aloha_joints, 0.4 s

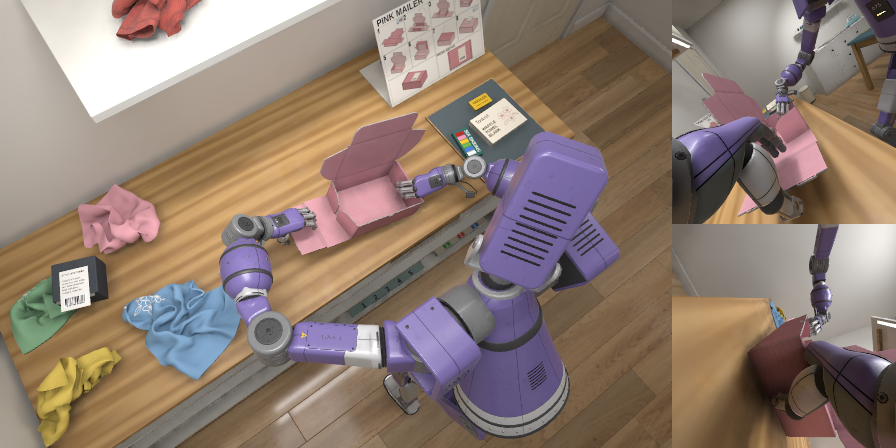R joints 36 52 -30 104 111 -36 -107, 479 -141 849, 60 35 -72, -9 92 38, 3, tips 19 38 123, 22 57 124, 3 56 124, -13 56 120. L joints 106 57 -93 77 -40 70 91, 505 219 940, -2 -25 -97, 6 97 -25, 69, tips 15 -5 124, 21 -89 125, 4 -89 125, -13 -90 121. Torso joints 432. Base. Camera 31 455 2212, 32 -24 -92, -57 -82 2
[1.857, 0.995, -1.622, 1.344, -0.695, 1.219, 1.592, 0.72, 0.015, -0.005, 0.124, 0.021, -0.089, 0.125, 0.004, -0.089, 0.125, -0.013, -0.090, 0.121, 0.630, 0.909, -0.525, 1.821, 1.933, -0.635, -1.866, 0.03, 0.019, 0.038, 0.123, 0.022, 0.057, 0.124, 0.003, 0.056, 0.124, -0.013, 0.056, 0.120, 0.432, 0.000, 0.000, 0.000]

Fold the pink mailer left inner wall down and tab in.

[1.854, 0.955, -1.676, 1.359, -0.686, 1.141, 1.587, 0.72, 0.015, -0.006, 0.124, 0.021, -0.089, 0.125, 0.004, -0.088, 0.125, -0.013, -0.090, 0.121, 0.657, 0.928, -0.563, 1.843, 1.881, -0.609, -1.812, 0.00, 0.020, 0.069, 0.107, 0.020, 0.039, 0.116, 0.004, 0.048, 0.120, -0.012, 0.053, 0.119, 0.432, 0.000, 0.000, 0.000]
